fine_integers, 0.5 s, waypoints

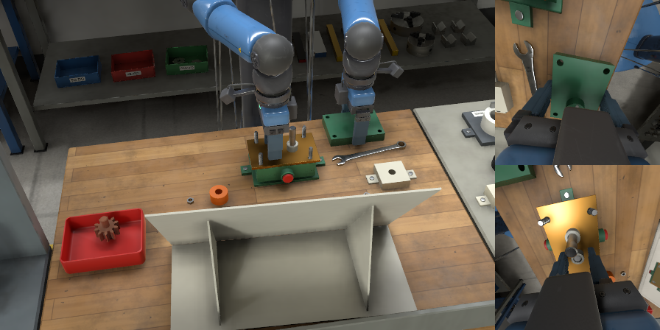R 506 -6 67, 0 0 -100, 99 11 0, 40. L 394 184 17, 0 0 -100, -99 -11 0, 88. Base. Camera 1353 -45 839, -72 -1 -70, 2 100 -4
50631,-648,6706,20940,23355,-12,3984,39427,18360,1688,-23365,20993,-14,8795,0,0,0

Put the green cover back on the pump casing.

51815,-2855,10041,23211,21090,-11,1904,43609,16718,6821,-23370,20992,2,7789,27,-18,1
